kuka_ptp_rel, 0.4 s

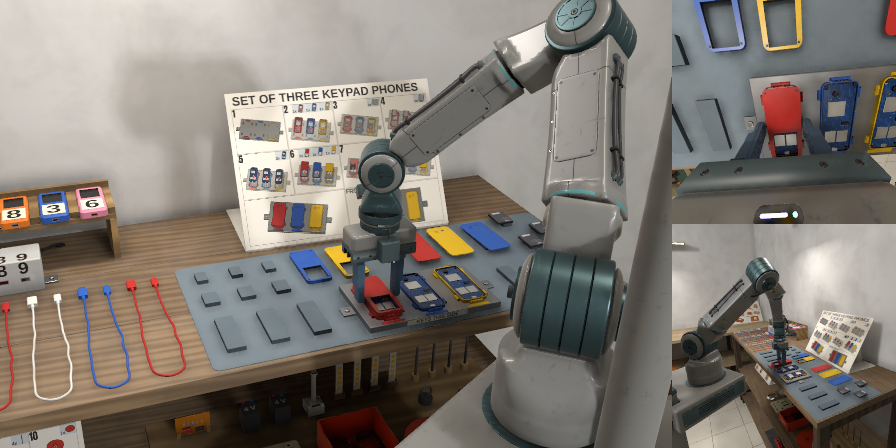R joints -110 -47 -117 126 -62 48 63, 434 -133 33, 0 -1 -100, -47 -88 1, 53. Torso joints 530. Base. Camera -242 778 716, 58 -68 -44, -76 -65 2

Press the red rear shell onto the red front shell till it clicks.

PTP_REL {A1 -0.51, A2 -0.44, A3 -0.74, A4 0.05, A5 -0.80, A6 -0.44, A7 0.57}
